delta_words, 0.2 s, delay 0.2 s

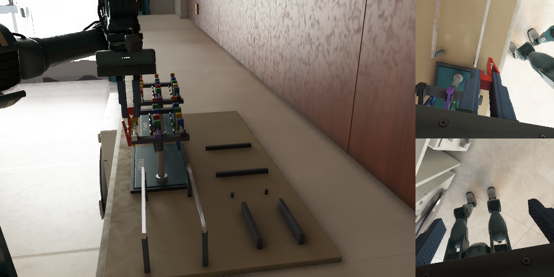R -362 223 325, 0 100 0, -58 0 -82, 110. L -158 251 776, 2 99 -15, -99 0 -15, 14. Base. Camera 481, -1 37 93, 100 2 0

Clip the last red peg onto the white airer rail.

R tipaway 0 L left 21 up 14 away 95 tipaway 0 close 14 B500500500
